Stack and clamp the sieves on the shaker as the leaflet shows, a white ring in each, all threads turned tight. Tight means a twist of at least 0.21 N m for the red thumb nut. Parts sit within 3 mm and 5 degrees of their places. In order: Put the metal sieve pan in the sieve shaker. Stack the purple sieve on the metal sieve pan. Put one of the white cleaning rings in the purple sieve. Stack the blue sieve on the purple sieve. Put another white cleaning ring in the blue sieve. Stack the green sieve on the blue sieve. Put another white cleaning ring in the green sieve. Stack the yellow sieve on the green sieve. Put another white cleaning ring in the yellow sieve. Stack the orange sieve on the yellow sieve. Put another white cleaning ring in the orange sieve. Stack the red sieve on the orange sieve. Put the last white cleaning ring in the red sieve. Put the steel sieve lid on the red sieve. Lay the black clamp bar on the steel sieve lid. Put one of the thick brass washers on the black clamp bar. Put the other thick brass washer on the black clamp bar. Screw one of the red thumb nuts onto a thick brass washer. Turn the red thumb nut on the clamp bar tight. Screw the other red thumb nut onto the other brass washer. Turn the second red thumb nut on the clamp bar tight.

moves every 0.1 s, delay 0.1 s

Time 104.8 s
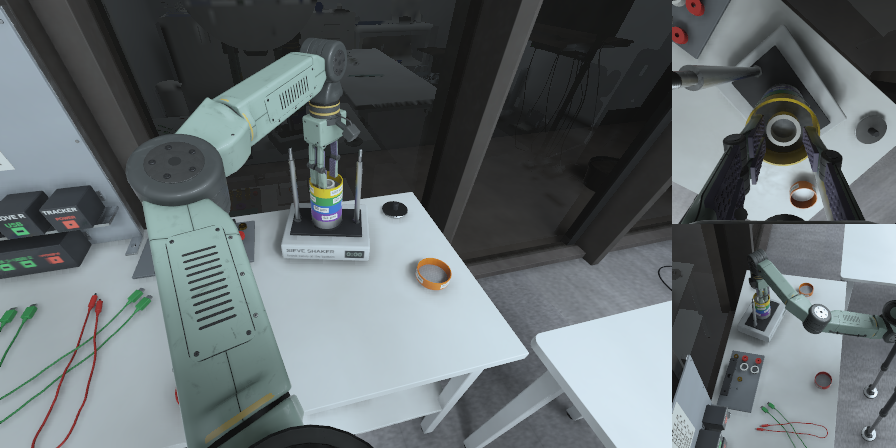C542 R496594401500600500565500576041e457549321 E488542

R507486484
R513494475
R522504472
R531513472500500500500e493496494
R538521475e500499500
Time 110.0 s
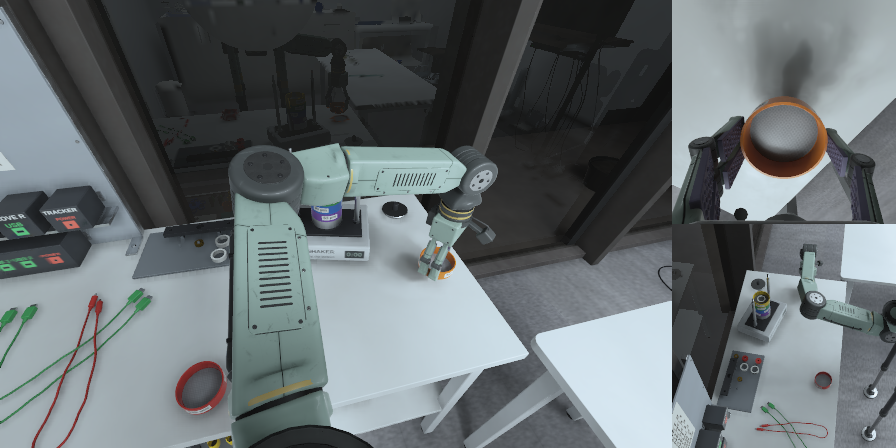C542 R562629364500600500565500576080e478558332 E488542

R466470501
R459471501
R456471501
R455472501e466498483
R454471501e466501482
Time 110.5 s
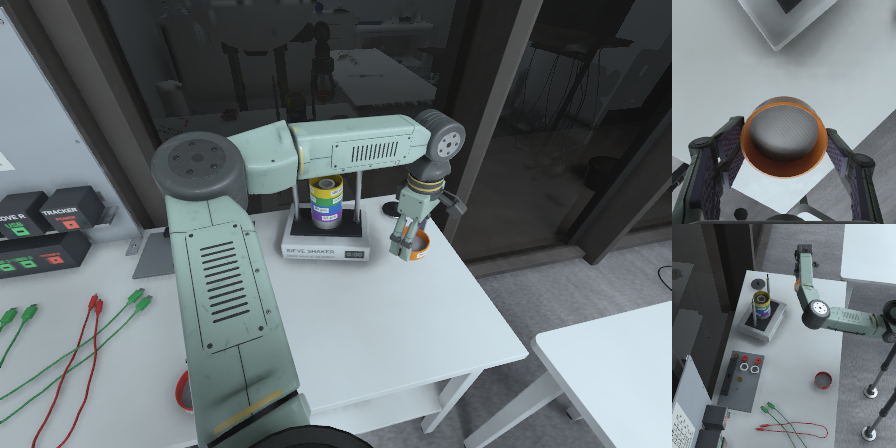C542 R541613365500600501565499576080e462550324 E488542

R455472501
R455471501
R455471503
R455472509
R458474516
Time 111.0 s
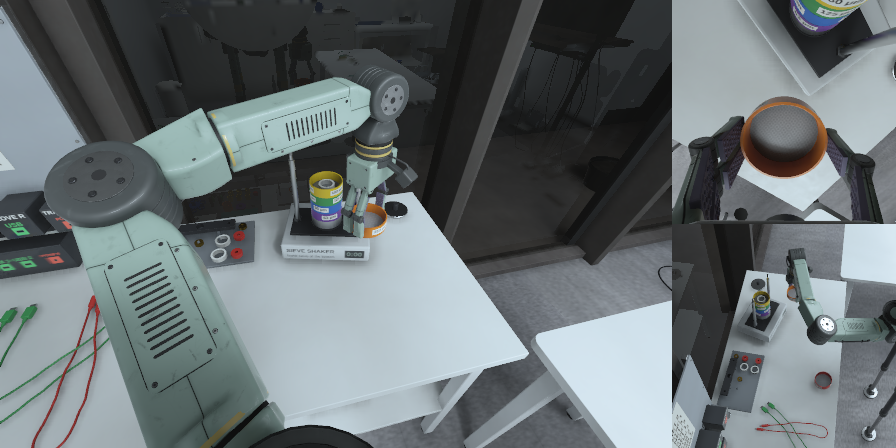C542 R516596366501600500565499576080e445547312 E488542

R463478527
R468483537
R477490546
R485495550
R492499545
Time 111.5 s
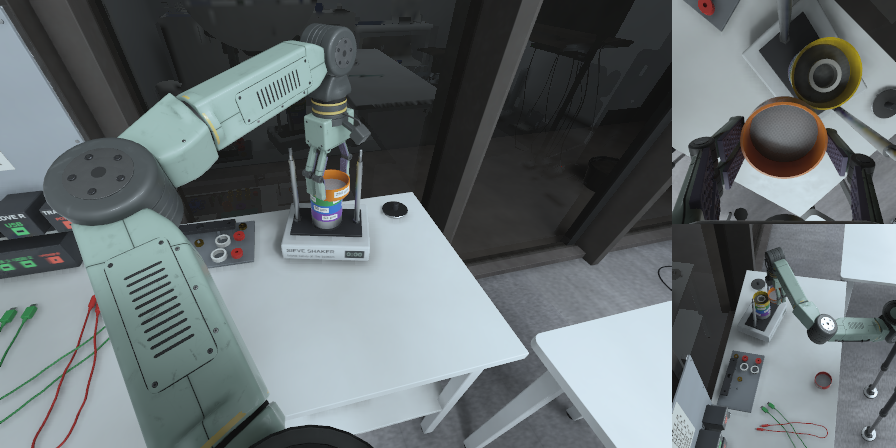C542 R499587384501600499565500576080e446546312 E488542

R495501537e526499517
R497501527e520497511
R498500517
R500500510
R500501505
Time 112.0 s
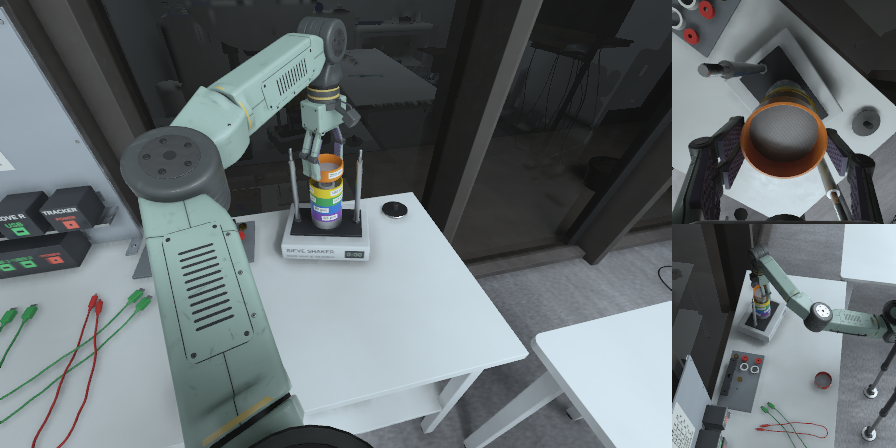C542 R496587400500600499565500576080e458547320 E488542

hold
R500500501
hold
hold
R500507500
R500513500
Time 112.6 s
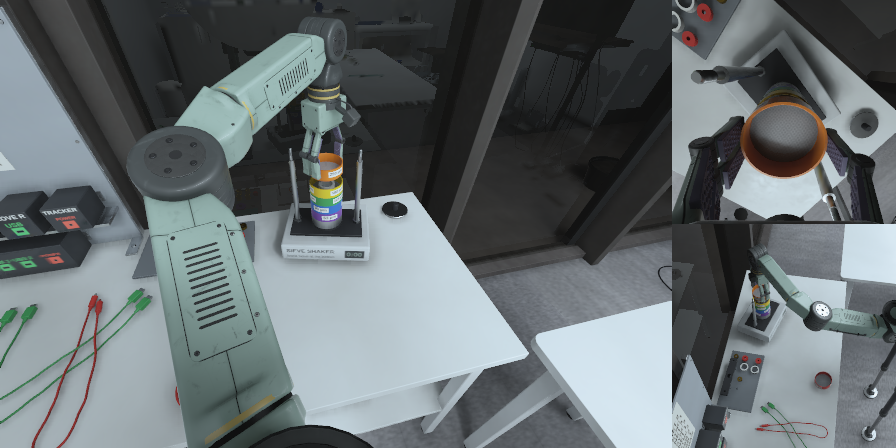C542 R496587401500600500565500576080e459547321 E488542

R500513500
R501510500
R501508500
R500507500
hold
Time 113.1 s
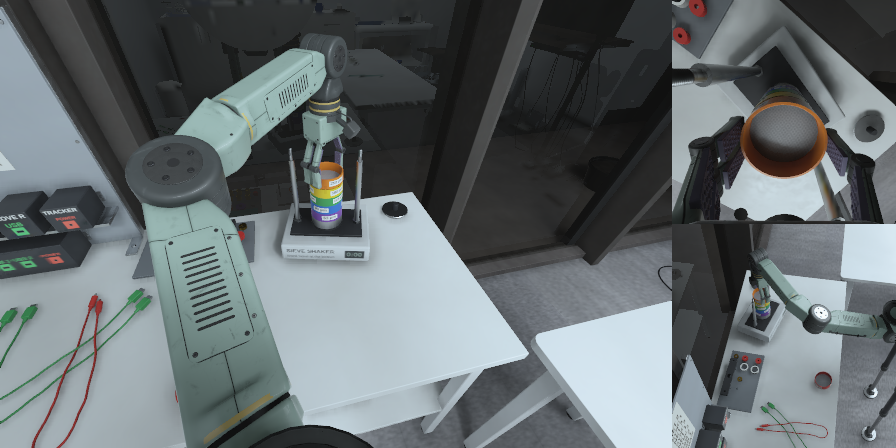C542 R496594401500600500565500576080e457550321 E488542

hold
R500501500
hold
R500501500500500500513
hold
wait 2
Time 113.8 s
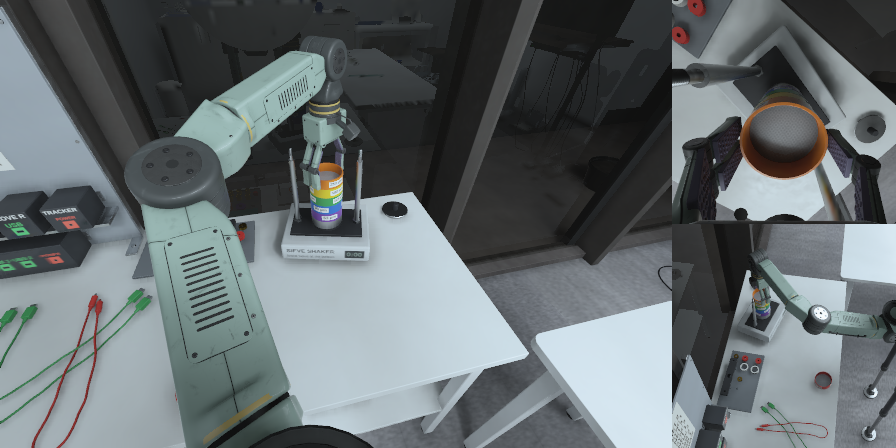C542 R496594401500600500565500576089e457550321 E488542

R500498500
R500491500
R500483500
R498480498
R494481494
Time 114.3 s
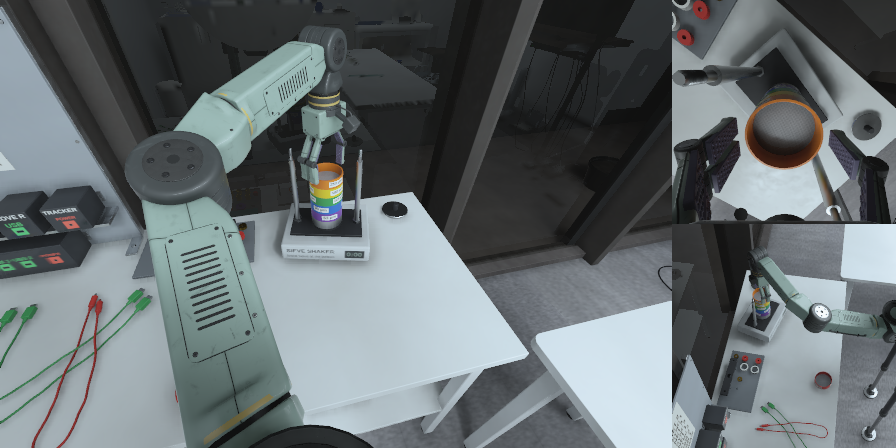C542 R496589401500600500565500576093e458548321 E488542

R483486486
R472493477500500500460
R463500471500500500460
R458507471499500500460
R456515475499500500461
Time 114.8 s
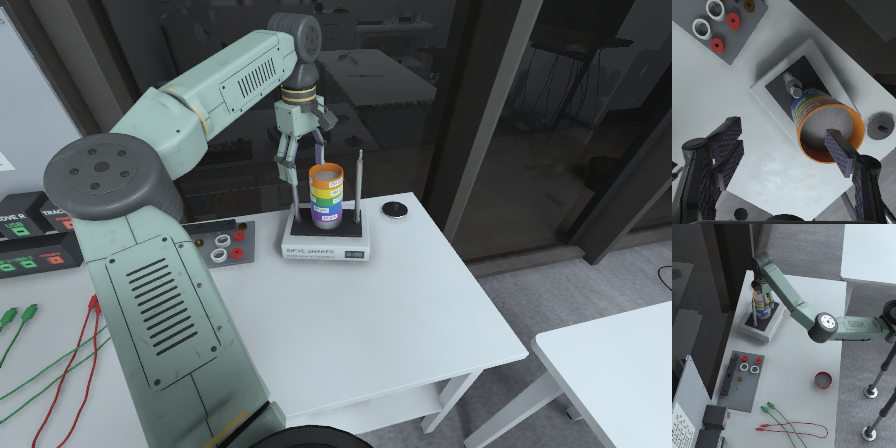C542 R482585390500600501565500576082e447545312 E488542

R455522480
R456527486
R457530491
R459534495
R460536498
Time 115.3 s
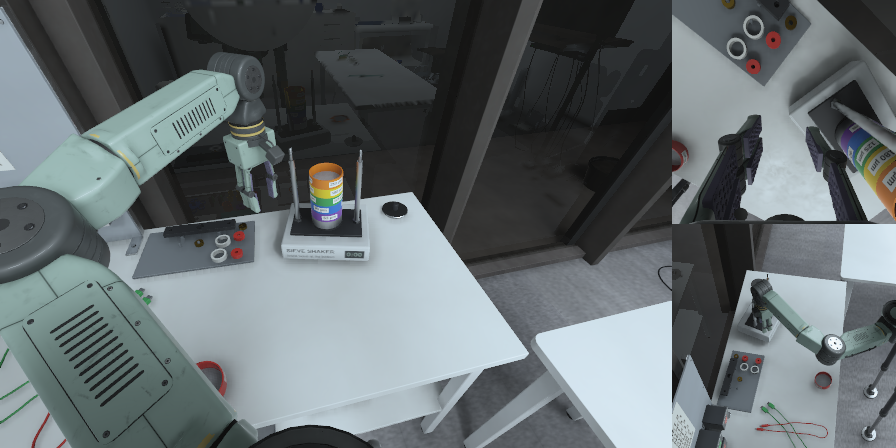C542 R458599381500600500565500576047e430551298 E488542

R460536499
R460537499
R460537499
R462535499
R466530499
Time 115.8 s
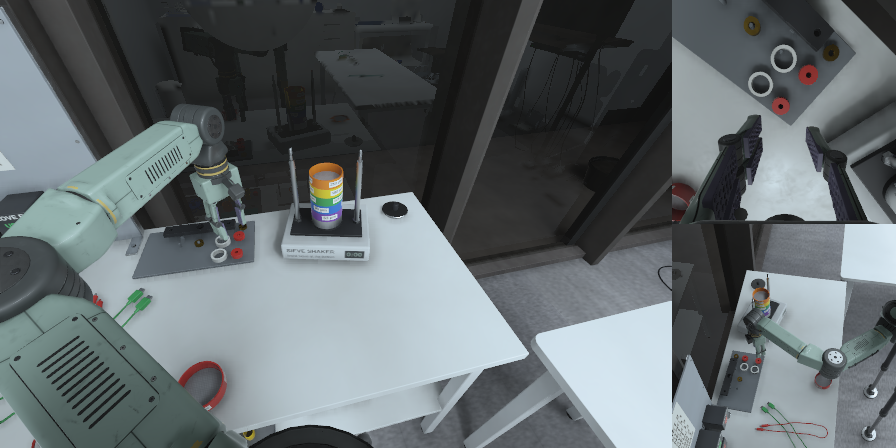C542 R436619381500600500565500576047e422562292 E488542

R473525500
R480518499
R488510499
R494505500
R497503501
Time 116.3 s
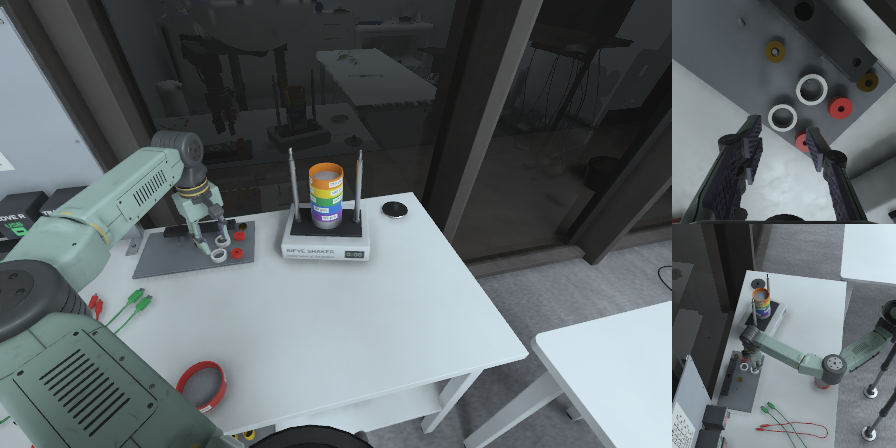C542 R425629380500600500565500576047e420569290 E488542

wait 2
R500500500
hold
R500502499
R500509499
R500516500
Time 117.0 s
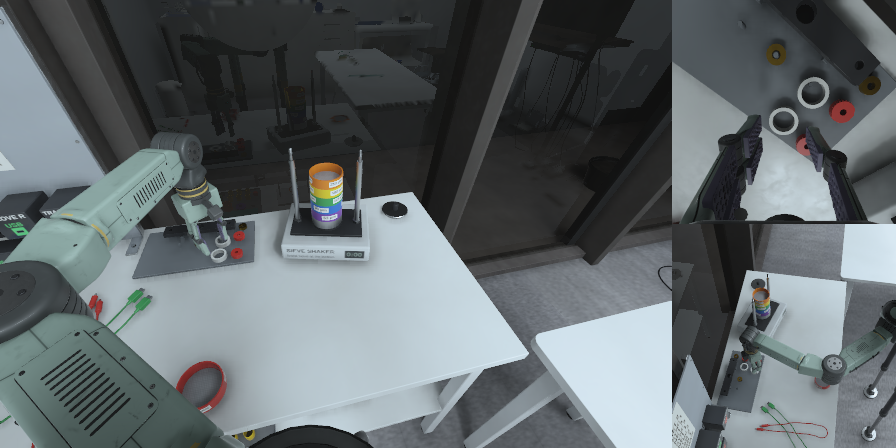C542 R424630380500600500565500576047e420570290 E488542

R500520500
R500519500
R500514500
R500509500
R500505500
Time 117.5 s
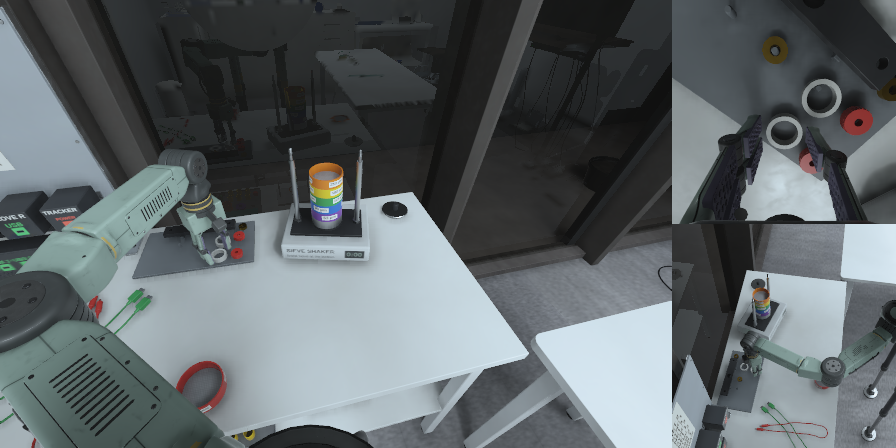C542 R424639380500600500565500576047e419574290 E488542

R500502500
hold
R500500500500500500483
hold
hold
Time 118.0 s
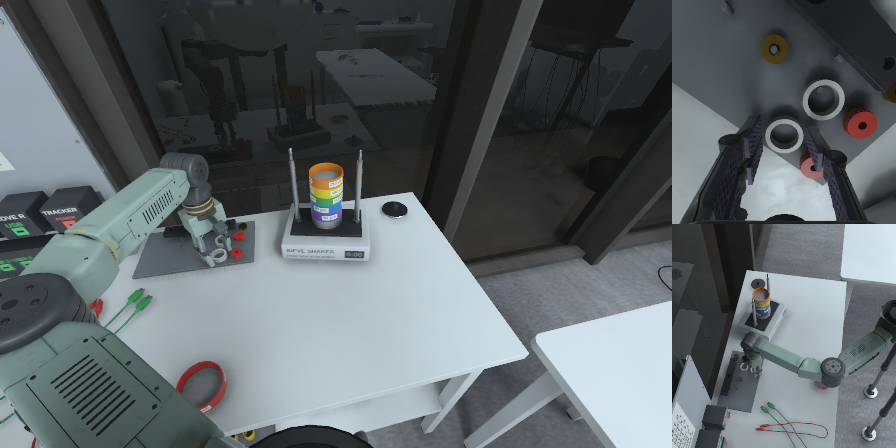C542 R424641380500600500565500576045e419575290 E488542

hold
hold
hold
hold
R500500500500500500490
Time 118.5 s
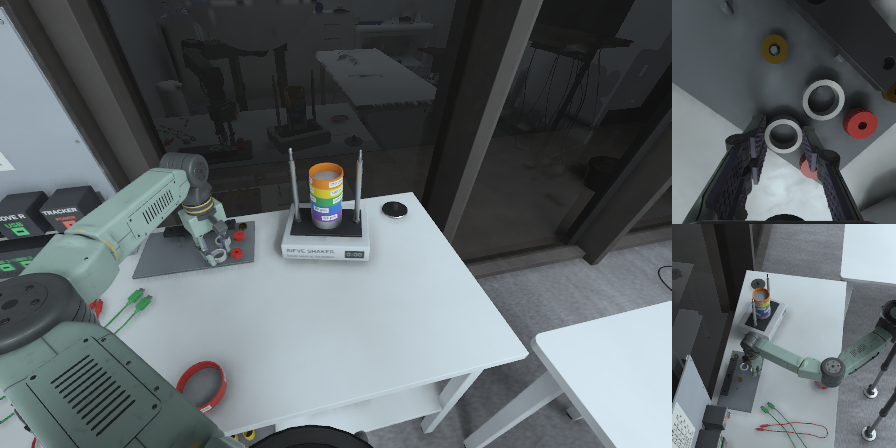C542 R424641380500600500565500576038e419575290 E488542

hold
hold
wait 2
R500492500
R501483500
R501475500
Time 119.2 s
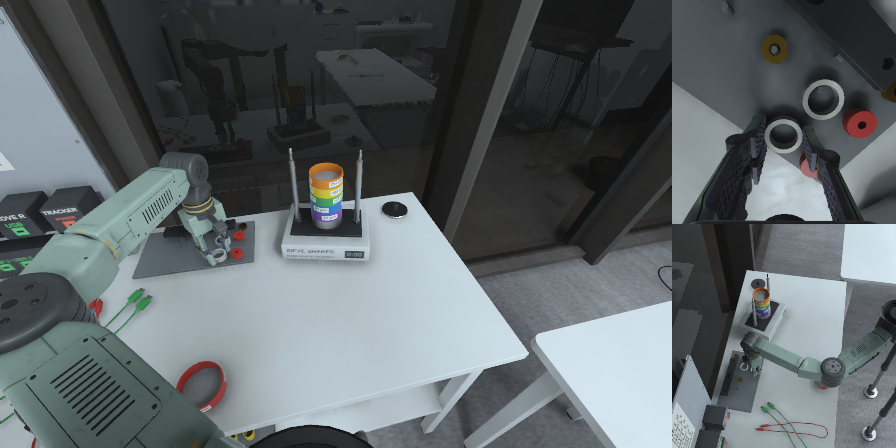C542 R424639380500600500565500576038e419574290 E488542

R504470500
R514466501
R526465501
R534464501
R538463500
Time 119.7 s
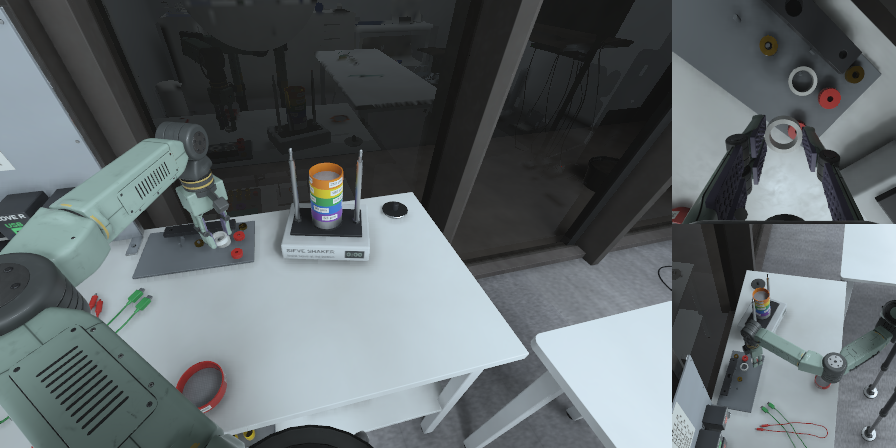C542 R430623381500600500565500576038e421565291 E488542

R540463501
R540464501
R541463501
R541463502
R540465504
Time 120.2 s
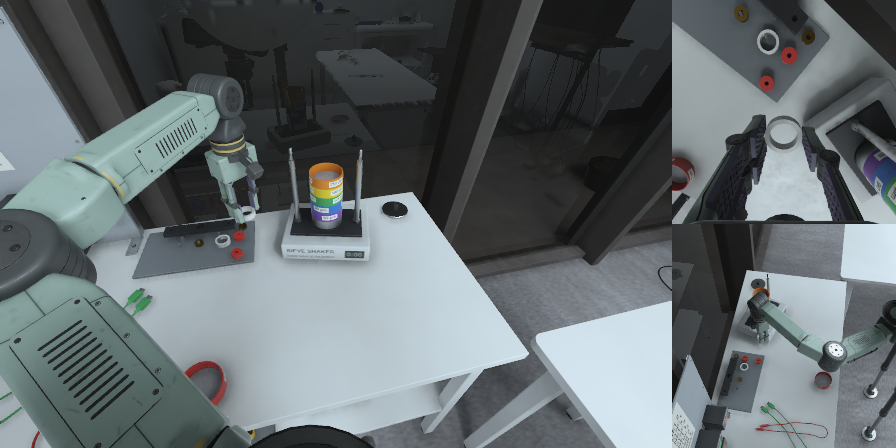C542 R452602381499600500565500576038e427554295 E488542

R541467507
R543472511
R545476517
R546483523
R544488527
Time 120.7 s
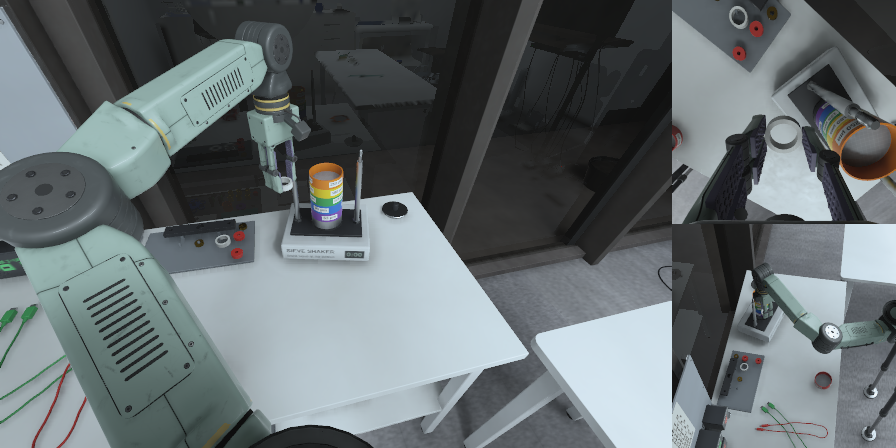C542 R475585386500600500565501576038e440546306 E488542

R536494526
R530498524
R520500517
R512501511
R506500507
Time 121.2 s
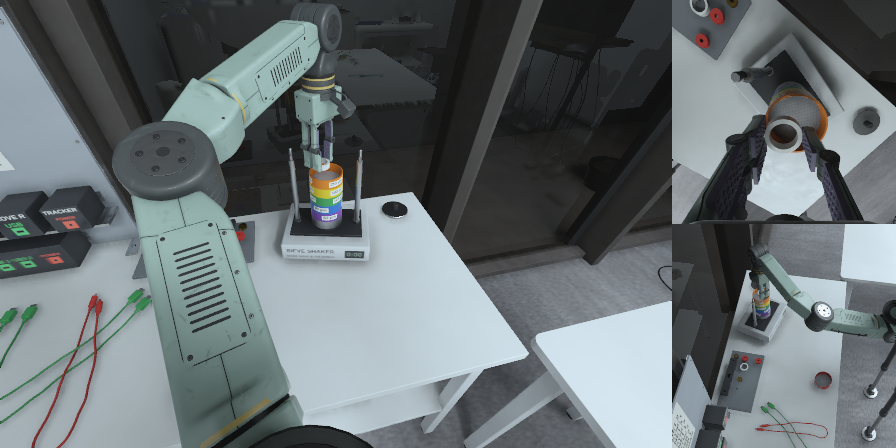C542 R494582399500600499565501576038e458545320 E488542

R503500504
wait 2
R500500500
hold
R501501500
R501507500
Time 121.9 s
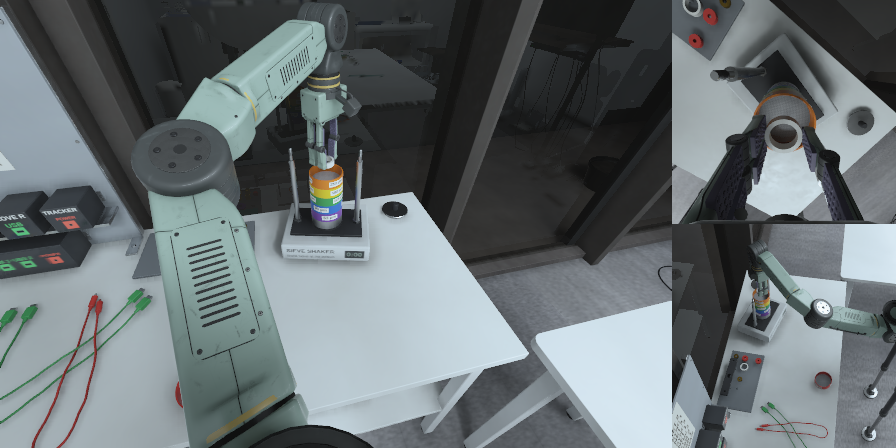C542 R496582401500600500565500576038e461545321 E488542

R501514501
R500515501
R500513501
R500511500
R500511500
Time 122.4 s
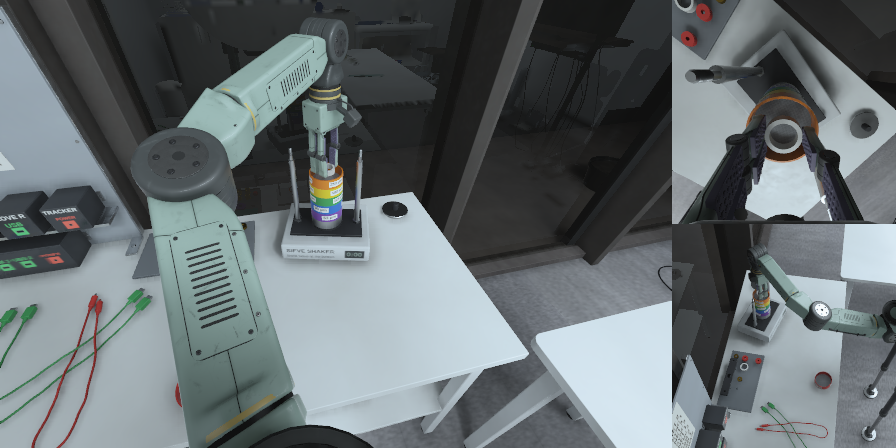C542 R496588401500600500565500576038e459548322 E488542

R499510500
R499508500
R500504500
hold
hold
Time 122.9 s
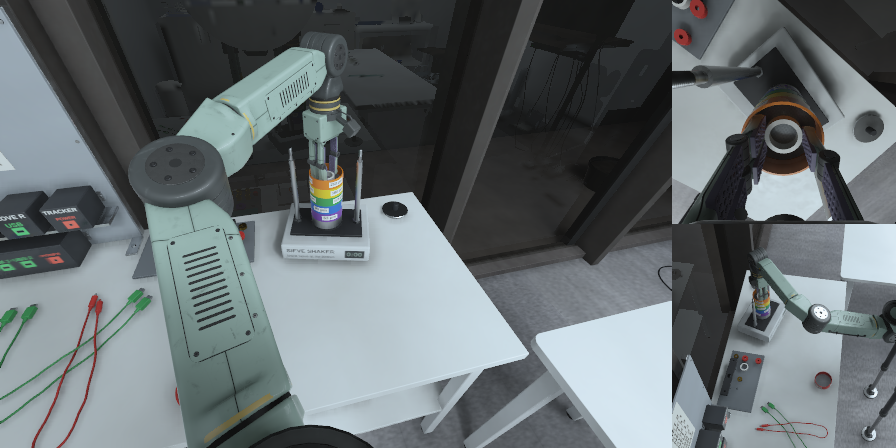C542 R496593401500600500565500576038e458550322 E488542

R500500500500500500510
R500500500500500500503
hold
hold
R500495500
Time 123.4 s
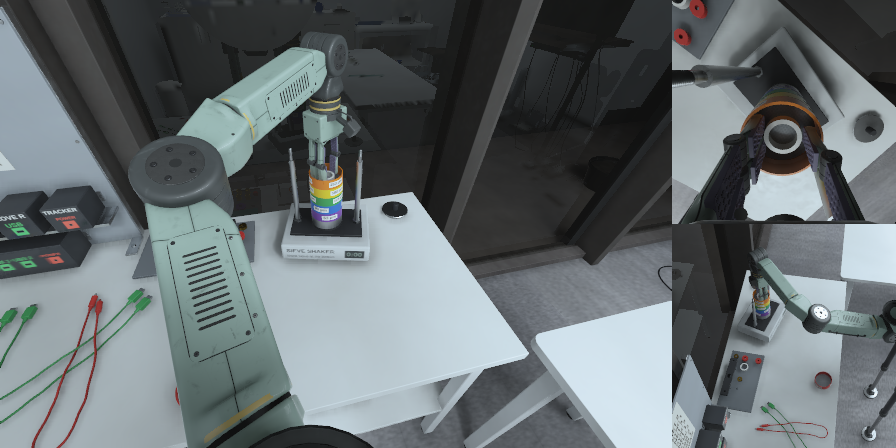C542 R496593401500600500565500576041e458550322 E488542

R500487500
R500481499500500500540
R499479497500500500540
R493483488500500500540
R487489477500500500540
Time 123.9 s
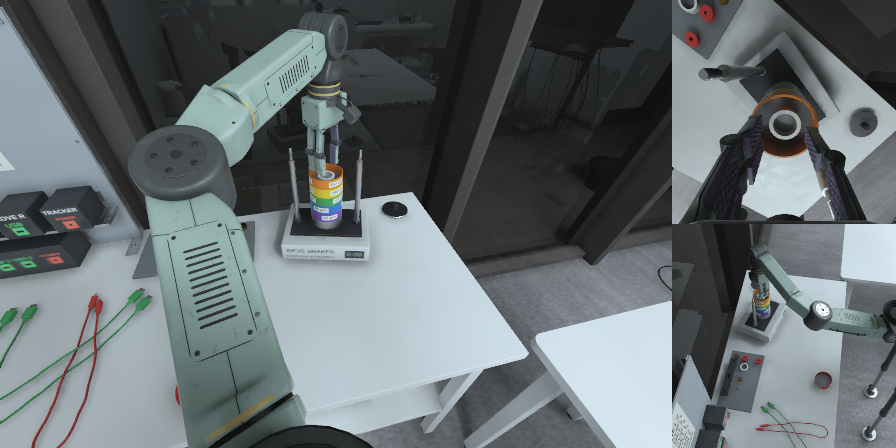C542 R496584400500600500565500576049e459547321 E488542

R481499467500500500540e465492474
R477508460500500499535
R476514456
R475518455
R477519457
